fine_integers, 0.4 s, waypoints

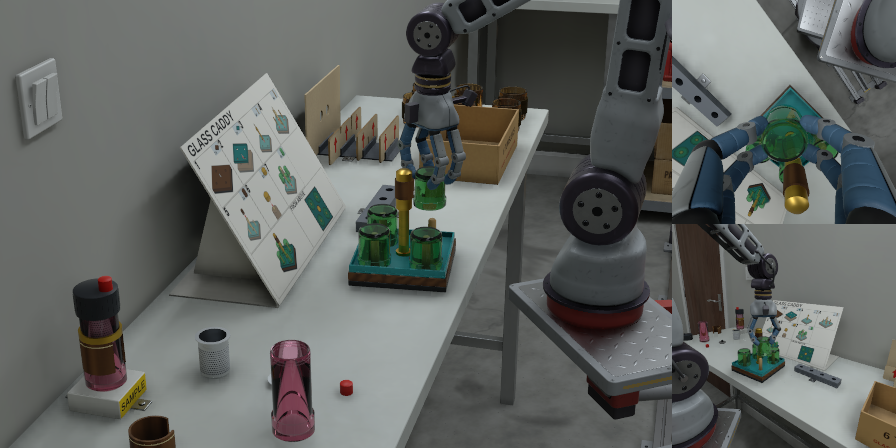R 540 -185 976, 1 -1 -100, -27 96 -1, 34, tips 19 -25 146, 18 25 146, -18 27 146, -18 -26 146. Base. Camera 1241 1464 1672, -28 -87 -40, -95 31 -2
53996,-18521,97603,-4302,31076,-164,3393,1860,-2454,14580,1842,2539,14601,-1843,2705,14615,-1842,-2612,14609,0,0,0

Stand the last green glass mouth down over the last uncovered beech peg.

54105,-17122,96135,-4307,31122,-5,1983,1839,-1655,14322,1842,1158,14217,-1842,1160,14208,-1842,-1058,14148,27,40,-3
